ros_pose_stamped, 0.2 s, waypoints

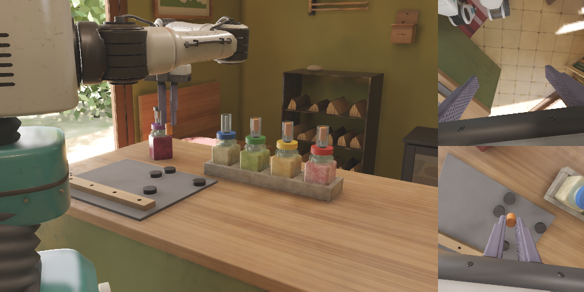R 509 -426 173, 1 1 -100, -55 -84 -1, 19. L 316 197 289, 0 0 -100, 0 100 0, 128. Base. Camera -701 -144 439, 91 -33 -27, -34 -94 0
right_pose: {position: {x: 0.5093, y: -0.4256, z: 0.1727}, orientation: {x: -0.958, y: 0.286, z: -0.001, w: 0.005}}
right_gripper: {position: 0.0185}
left_pose: {position: {x: 0.3163, y: 0.1974, z: 0.2892}, orientation: {x: -0.001, y: 1.000, z: 0.000, w: 0.000}}
left_gripper: {position: 0.1280}
base: {forward: 0.0000, left: 0.0000, turn_left: 0.000}

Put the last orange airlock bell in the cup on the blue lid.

right_pose: {position: {x: 0.5009, y: -0.4709, z: 0.2013}, orientation: {x: -0.954, y: 0.301, z: 0.000, w: 0.003}}
right_gripper: {position: 0.0115}
left_pose: {position: {x: 0.3162, y: 0.1974, z: 0.2892}, orientation: {x: -0.001, y: 1.000, z: 0.000, w: 0.000}}
